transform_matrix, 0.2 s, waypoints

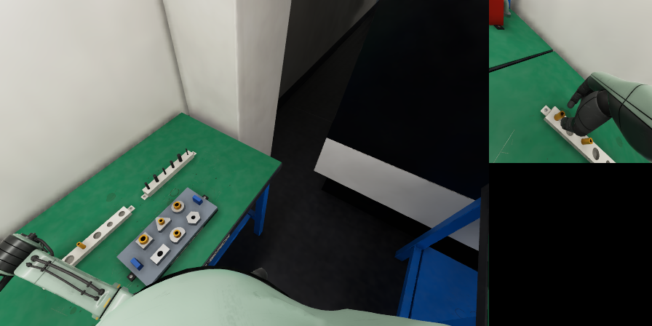R 529 457 82, 0 0 -100, 75 66 0, 14, tips 20 33 148, 21 79 150, 8 52 90, -13 49 80. Base. Camera 100 -31 819, 58 -26 -77, -41 -91 0
matrix: -0.661 0.750 0.002 0.529 0.750 0.661 -0.003 0.457 -0.003 -0.001 -1.000 0.082; gripper: 0.014; thumb: 0.020 0.033 0.148; index: 0.021 0.079 0.150; middle: 0.008 0.052 0.090; ring: -0.013 0.049 0.080
base: 0.000 0.000 0.000

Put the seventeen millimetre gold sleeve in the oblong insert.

matrix: -0.661 0.750 0.002 0.530 0.750 0.661 -0.001 0.456 -0.002 0.000 -1.000 0.082; gripper: 0.013; thumb: 0.020 0.035 0.148; middle: 0.008 0.052 0.089; ring: -0.013 0.048 0.080
